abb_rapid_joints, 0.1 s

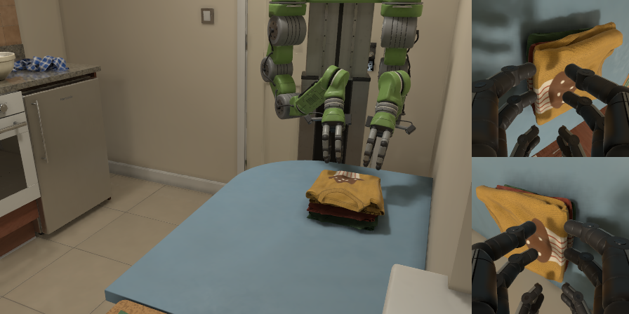R joints -33 -24 56 93 124 115 -3, 496 -15 106, 59 2 -81, -80 14 -58, 30, tips 18 -23 147, 18 23 146, -18 24 146, -18 -24 146. L joints -8 -26 52 101 151 112 -37, 516 100 106, 55 -22 -81, 80 -13 58, 31, tips 19 23 147, 18 -24 147, -18 -24 146, -18 23 147. Torso joints 613. Base. Camera 1736 -82 574, -92 -17 -36, -18 98 0
T_ROB_R: MoveAbsJ [-33.4,-24.0,56.3,93.0,124.3,114.5,-3.2], vmax, fine, tool0;
T_ROB_R: g_MoveTo 30.0;
T_ROB_R: Set_thumb [18.1,-22.9,146.6];
T_ROB_R: Set_index [18.4,23.2,146.4];
T_ROB_R: Set_middle [-18.4,23.9,146.4];
T_ROB_R: Set_ring [-18.4,-23.6,146.5];
T_ROB_L: MoveAbsJ [-8.2,-25.6,52.3,100.5,151.5,111.7,-37.1], vmax, fine, tool0;
T_ROB_L: g_MoveTo 30.8;
T_ROB_L: Set_thumb [18.5,23.1,146.5];
T_ROB_L: Set_index [18.4,-23.7,146.6];
T_ROB_L: Set_middle [-18.4,-23.8,146.3];
T_ROB_L: Set_ring [-18.4,23.4,146.7];
Set_torso [612.8];
Set_base [0.0,0.0,0.0];

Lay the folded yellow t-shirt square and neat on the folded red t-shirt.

T_ROB_R: MoveAbsJ [-28.0,-18.3,59.8,86.0,125.9,120.8,-10.6], vmax, fine, tool0;
T_ROB_R: g_MoveTo 22.6;
T_ROB_R: Set_thumb [18.1,-18.5,146.6];
T_ROB_R: Set_index [18.4,18.9,146.4];
T_ROB_R: Set_middle [-18.4,19.9,146.4];
T_ROB_R: Set_ring [-18.4,-19.3,146.5];
T_ROB_L: MoveAbsJ [-7.6,-18.0,56.1,90.8,147.2,120.1,-41.8], vmax, fine, tool0;
T_ROB_L: g_MoveTo 22.6;
T_ROB_L: Set_thumb [18.5,18.6,146.5];
T_ROB_L: Set_index [18.4,-18.7,146.6];
T_ROB_L: Set_middle [-18.4,-19.9,146.3];
T_ROB_L: Set_ring [-18.4,18.9,146.7];
